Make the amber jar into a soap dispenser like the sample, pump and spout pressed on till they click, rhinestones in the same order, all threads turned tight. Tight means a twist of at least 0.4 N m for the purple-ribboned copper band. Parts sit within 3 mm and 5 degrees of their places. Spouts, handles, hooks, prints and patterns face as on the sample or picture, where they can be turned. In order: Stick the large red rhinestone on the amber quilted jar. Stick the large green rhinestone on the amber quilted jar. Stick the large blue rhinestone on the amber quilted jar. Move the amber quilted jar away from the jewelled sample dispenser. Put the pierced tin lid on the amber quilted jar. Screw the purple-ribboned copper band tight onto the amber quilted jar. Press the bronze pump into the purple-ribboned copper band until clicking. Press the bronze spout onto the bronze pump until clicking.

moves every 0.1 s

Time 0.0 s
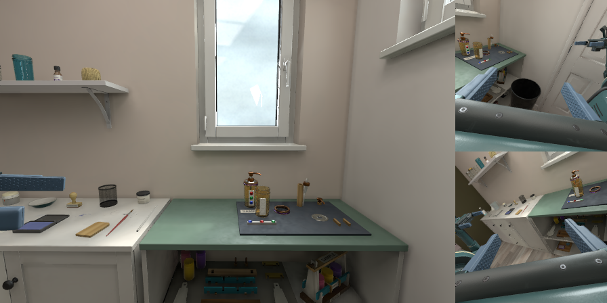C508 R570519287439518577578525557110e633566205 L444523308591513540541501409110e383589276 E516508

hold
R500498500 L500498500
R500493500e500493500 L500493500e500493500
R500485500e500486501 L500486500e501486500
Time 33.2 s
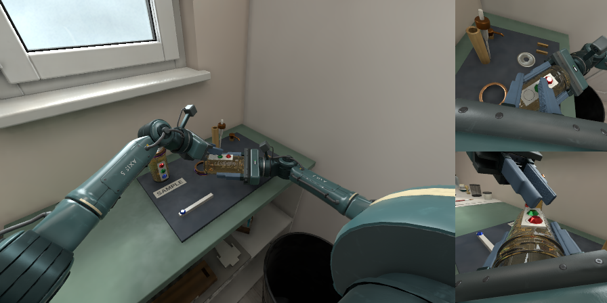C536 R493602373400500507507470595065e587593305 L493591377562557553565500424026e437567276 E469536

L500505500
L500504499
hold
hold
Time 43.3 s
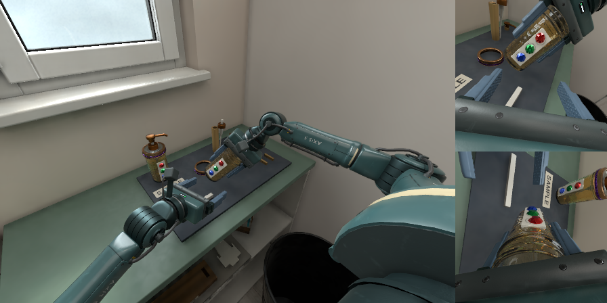C536 R494603369436576504427437529065e589569321 L487605350549534580585500448095e420602244 E469536

R502507498512481480500
R503507498510480480500
R503507499509479480500
R503507499507478480500
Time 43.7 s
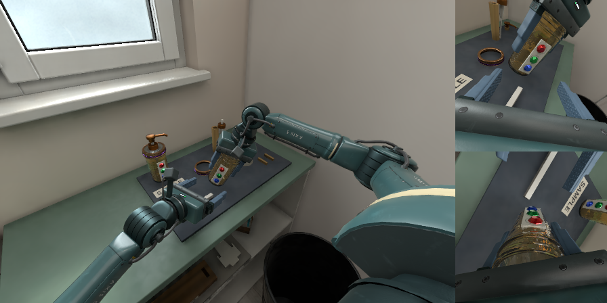C536 R496606369460592502408461495065e580568327 L487605350549534580585500448095e420602244 E469536

R503506499506477480500
R503506499505477481500
R503505500503480483500
R503504500502483485500
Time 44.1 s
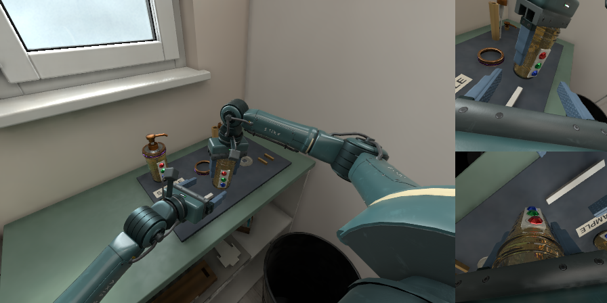C536 R497608368485599500407486466065e569566332 L487605350549534580585500448095e420602244 E469536

R502503500501488489500
R501502500501492493500
hold
hold
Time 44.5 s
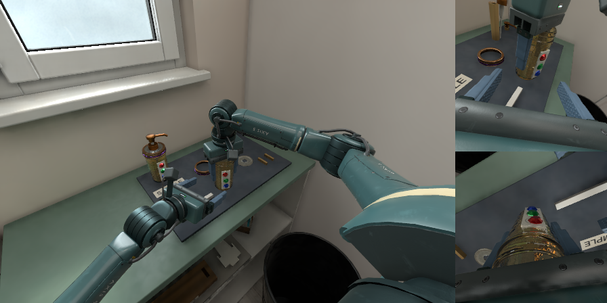C536 R498609369499600501413500450065e564565334 L487605350549534580585500448095e420602244 E469536

hold
hold
R500501499
R500503499
R500504500
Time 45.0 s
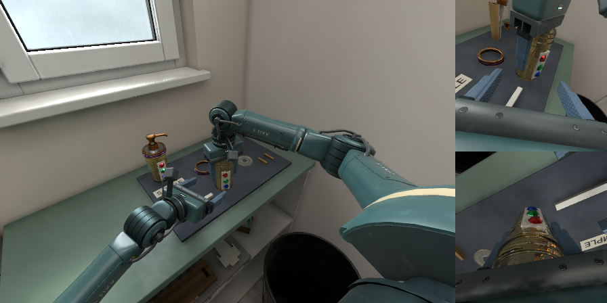C536 R498610368499600501413500451065e565566333 L487605350549534580585500448095e420602244 E469536

R500504500
R500504500499499499500
R500505499
R500499500500500500500
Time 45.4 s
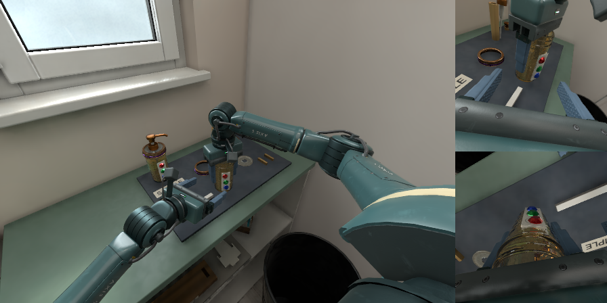C536 R498611369500600500413500450065e564566334 L487605351549534580585500448095e420602245 E469536

hold
hold
hold
hold
hold
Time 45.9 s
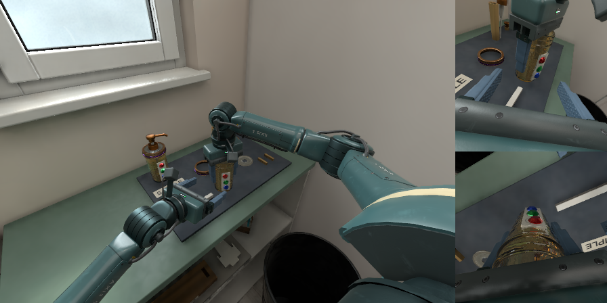C536 R498611368500600500413500450065e564566333 L487605350549534580585500448095e420602244 E469536

R500500500500500500521
hold
hold
hold
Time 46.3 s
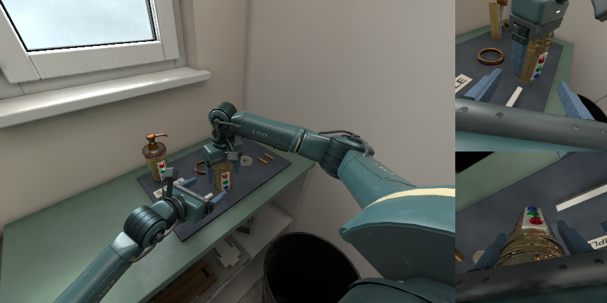C536 R498611369500600500413500450086e564566333 L487605350549534580585500448095e420602244 E469536

hold
hold
R500497500
R500486500
R500474500
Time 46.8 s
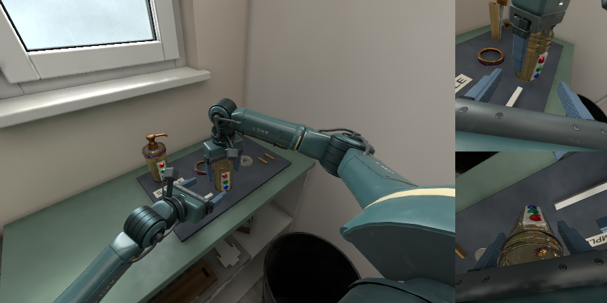C536 R498607368500600500413500450086e564565334 L487605350549534580585500448095e420602244 E469536

R500465500
R500461501500502500500e499480505
R501462503500507502500e501477505
R504466505500512503497
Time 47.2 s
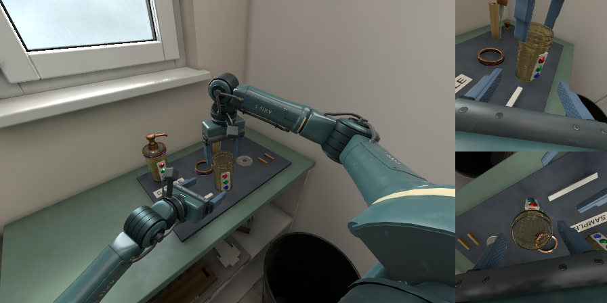C536 R498591369498600501410498456085e564557336 L487605350549534580585500448095e420602245 E469536

R506476508501517505500
R508485512501522507500
R510494515500526509500
R511500516499528510500
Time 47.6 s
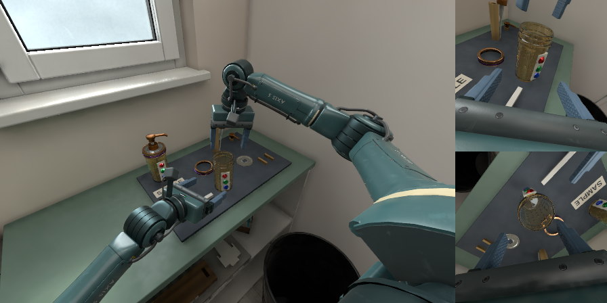C536 R502586374487599504401488489083e569555335 L487605350549534580585500448095e420602245 E469536

R512504517499528510500
R512506517498528510500
R512508517497528511500
R513509517496528511500
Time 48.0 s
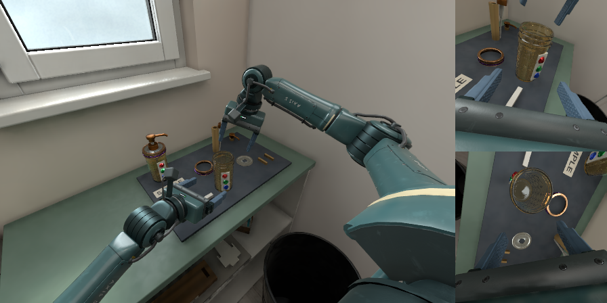C536 R507588382474596508409473531083e576557332 L487605350549534580585500448095e420602245 E469536

R512509516495527511500
R511510516495527511500
R511511515494526512500
R512512515493526512500
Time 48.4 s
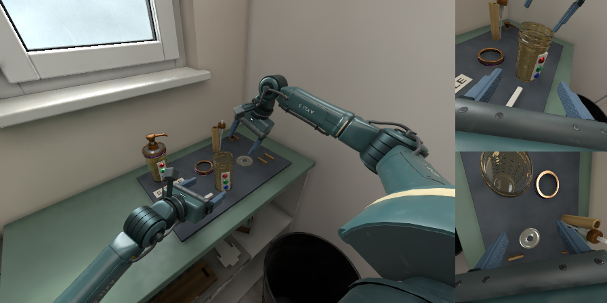C536 R512593388462592513434464566083e583559328 L487605350549534580585500448095e420602245 E469536

R511512515492526512500
R510513514491526513500
R510514514490525513500
R510514513489524513500
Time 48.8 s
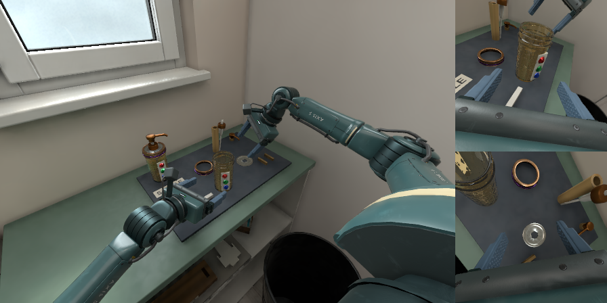C536 R516599395451585517472466590083e587562325 L487605350549534580585500448095e420602245 E469536

R509515512489524514500
R509517511488524514500
R508518510487523514500
R506517509487521514500
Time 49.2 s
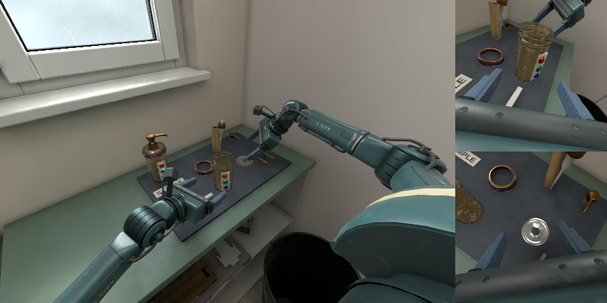C536 R519605399441578520506480598083e589565322 L487605350549534580585500448095e420602245 E469536

R505516507488519512500
R504514505490516510500
R502510503493511507500
R501507501496506505500
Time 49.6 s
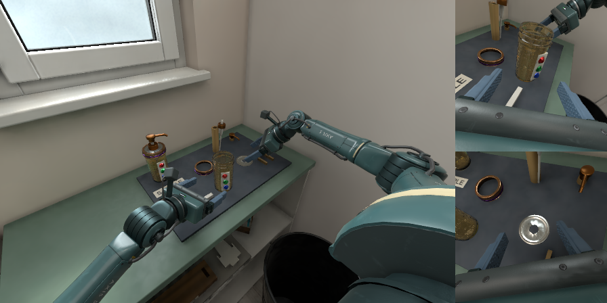C536 R521611401434571523532499595083e590568321 L487605350549534580585500448095e420602245 E469536

R500503500498502502500
hold
R500500500500500500500
hold
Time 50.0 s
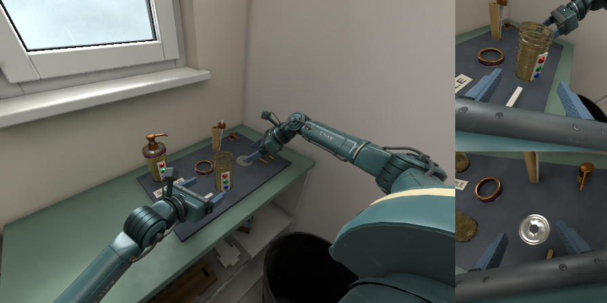C536 R521612401433571523533500594083e590569320 L487605350549534580585500448095e420602245 E469536

hold
R495504502500500500497
R491508504
R489512504
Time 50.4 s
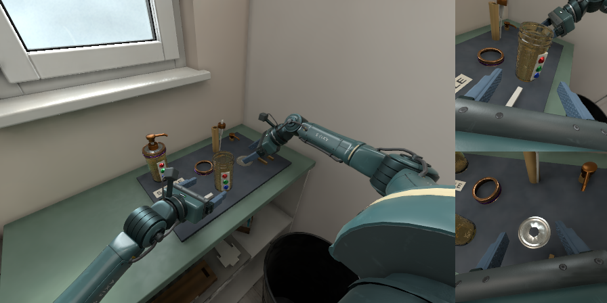C536 R519614402433571523533500594080e588570321 L487605350549534580585500448095e420602245 E469536

R490513504
R492513504501500500500
R495511503
R498509501
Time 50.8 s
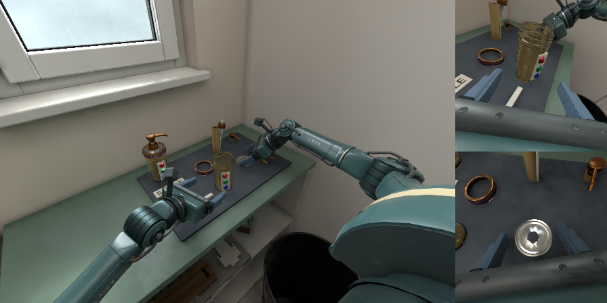C536 R516619404433571524533500594080e584573322 L487605350549534580585500448095e420602245 E469536

R499507500500500499497
R500505500
R500504500500500500500
hold
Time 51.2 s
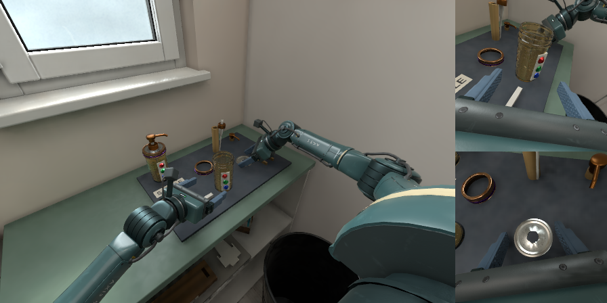C536 R516620404433571524533500594077e584574323 L487605351549534580585500448095e420602245 E469536

hold
hold
R500504500500500499497
hold
R501504501501500499497
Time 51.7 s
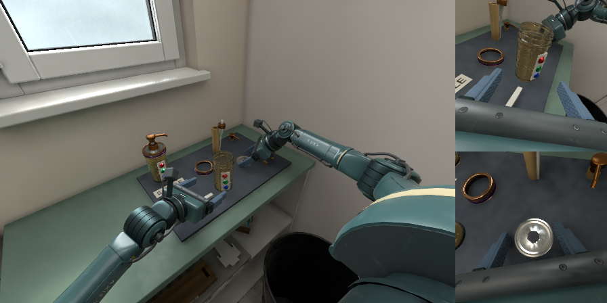C536 R515620404433571523533500594074e583574323 L487605351549534580585500448095e420602245 E469536

hold
R501504501501501499497
hold
R501504501500500499497
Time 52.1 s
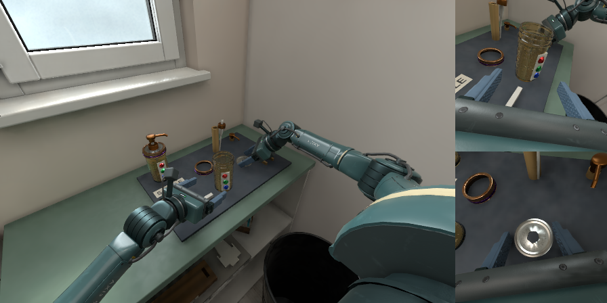C536 R515620404433570523533500594069e584574323 L487605351549534580585500448095e420602245 E469536

hold
R501504501500500499497
hold
hold
hold
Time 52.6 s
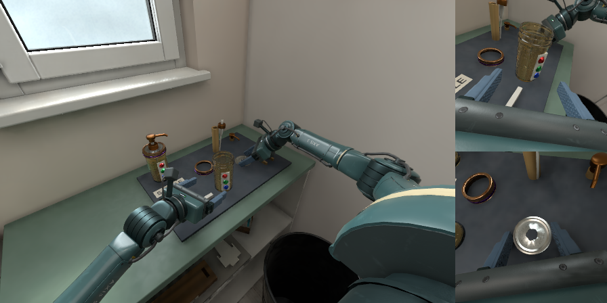C536 R515620404433571523533500594065e583574323 L487605351549534580585500448095e420602245 E469536

R500498500
R500487499
R499472497501500500500
R498462495
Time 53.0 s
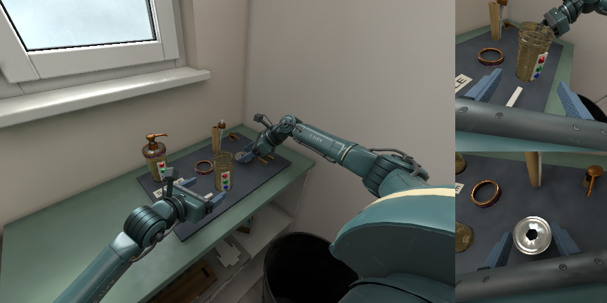C536 R515613403433571523533500594065e585571323 L487605350549534580585500448095e420602245 E469536

R497458492
R495457487
R493458482
R492462476
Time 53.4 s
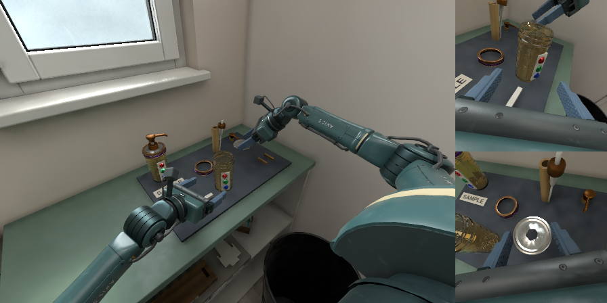C536 R513595396434571524533499594065e591564321 L487605350549534580585500448095e420602245 E469536

R491466471
R489472466
R487479462
R487487459499499501500
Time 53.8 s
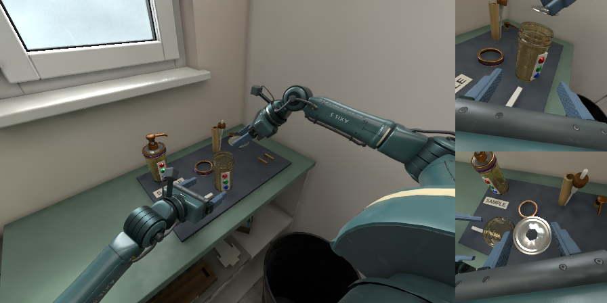C536 R508584381434571524533499594065e598558318 L487605350549534580585500448095e420602245 E469536

R488494460
R489500465
R491505472
R494506481
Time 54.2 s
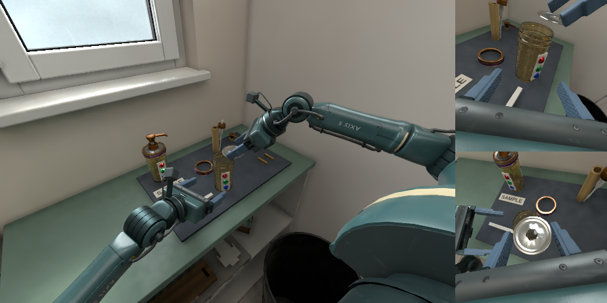C536 R504584367434571524533499594065e603554314 L487605350549534580585500448095e420602245 E469536

R497504490
hold
hold
hold
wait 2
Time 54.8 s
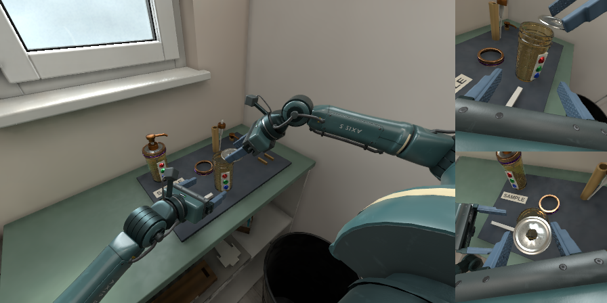C536 R504585366434571524533499594065e604554313 L487605350549534580585500448095e420602245 E469536

R498500501
R497501502
R496501502
R496501503
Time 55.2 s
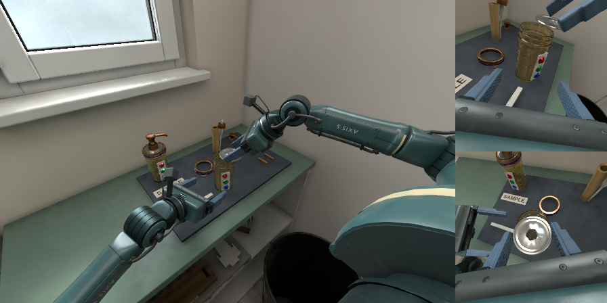C536 R502585367434571523533500594065e603555314 L487605350549534580585500448095e420602245 E469536

R495501503
R495502503
R495502503
R495501503
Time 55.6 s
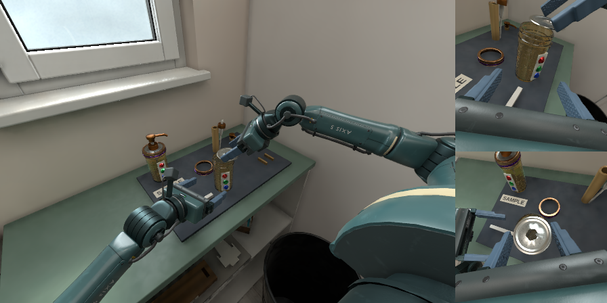C536 R500586368434571523533500594065e601557316 L487605350549534580585500448095e420602245 E469536

R495501502
R496501503
R496501503
R495502502
